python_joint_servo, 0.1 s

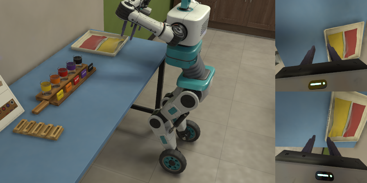R joints 119 37 -104 114 -81 79 -21, 449 -120 143, 26 3 -96, 96 10 26, 51. L joints 118 25 -101 112 99 -83 1, 429 70 143, 26 3 -97, 96 11 26, 54. Torso joints 284. Base. Camera -410 1797 961, 33 -77 -55, -91 -42 4
right.servo_j([2.080, 0.638, -1.810, 1.990, -1.417, 1.377, -0.360])
right.gripper.move(0.051)
left.servo_j([2.066, 0.443, -1.757, 1.955, 1.734, -1.444, 0.016])
left.gripper.move(0.054)
torso.move(0.284)
base.move(0.000, 0.000, 0.000)

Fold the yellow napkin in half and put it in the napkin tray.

right.servo_j([2.090, 0.625, -1.782, 1.951, -1.293, 1.457, -0.377])
right.gripper.move(0.083)
left.servo_j([2.054, 0.445, -1.713, 1.906, 1.851, -1.491, -0.060])
left.gripper.move(0.086)
